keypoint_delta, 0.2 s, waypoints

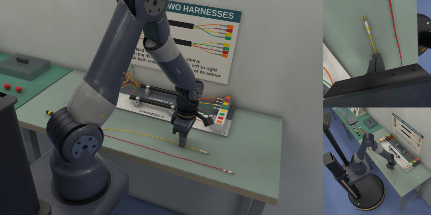R 111 679 803, 0 100 0, -39 0 -92, 1. Base. Camera 691, 3 55 83, 100 -6 0

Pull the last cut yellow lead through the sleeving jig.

R483490506511500494517500502 B500500500
